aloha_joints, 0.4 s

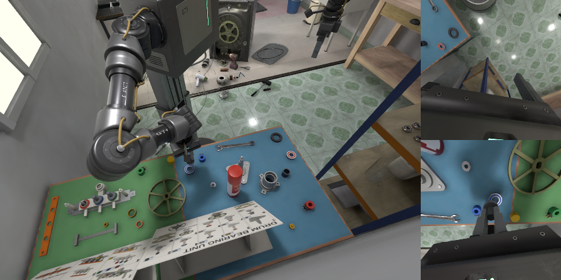R joints 72 60 -115 140 -69 -37 19, 258 -346 140, 1 0 -100, -55 -83 0, 14. L joints 118 31 -121 93 -72 22 149, 564 287 384, 0 0 -100, 0 100 0, 110. Torso joints 940. Base. Camera 589 -645 852, -34 48 -81, 86 50 -6
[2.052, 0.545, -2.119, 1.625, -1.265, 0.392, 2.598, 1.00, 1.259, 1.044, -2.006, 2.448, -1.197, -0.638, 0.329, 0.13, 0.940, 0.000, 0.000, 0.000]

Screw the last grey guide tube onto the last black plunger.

[2.052, 0.545, -2.118, 1.627, -1.265, 0.391, 2.600, 1.00, 1.142, 1.399, -1.964, 2.478, -1.050, -0.668, -0.616, 0.00, 0.940, 0.000, 0.000, 0.000]
